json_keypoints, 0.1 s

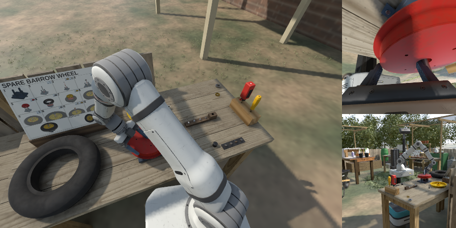R 381 237 112, -28 -59 -76, 85 -52 9, 81. Base. Head -7 49. Camera 1 140 757, 65 -8 -75, -13 -99 0
{"arm": {"points": [414.4, 307.6, 202.8, 338.1, 263.1, 107.2, 423.9, 210.4, 116.6]}, "base": [0.0, 0.0, 0.000], "head": [-0.129, 0.854]}

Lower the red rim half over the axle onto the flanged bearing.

{"arm": {"points": [413.7, 308.0, 202.0, 342.3, 260.2, 106.6, 419.6, 212.9, 116.0]}}
